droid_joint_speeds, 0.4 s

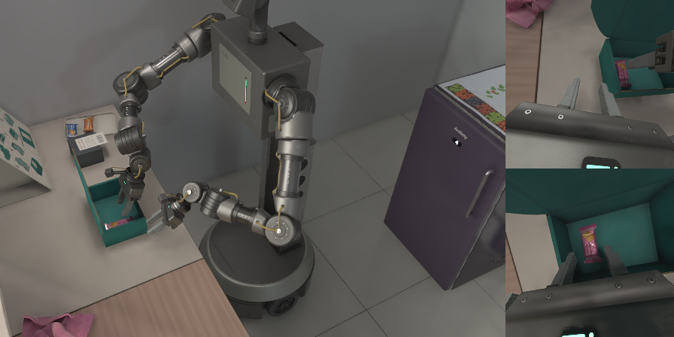R joints 72 -2 -93 72 -73 -40 162, 586 13 99, 42 0 -91, -6 -100 -3, 52. L joints 24 36 -56 115 -8 -60 59, 538 154 110, 73 -23 -64, -30 -95 0, 36. Torso joints 775. Base. Camera 854 1274 1457, -39 -61 -69, -86 51 3

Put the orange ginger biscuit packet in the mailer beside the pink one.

[0.23, 0.41, -0.30, 0.76, -0.15, 0.02, 0.07, 0.52, 0.00, 0.00, 0.00, 0.00, 0.00, 0.00, 0.00, 0.68, 0.000, 0.000, 0.000, 0.000]
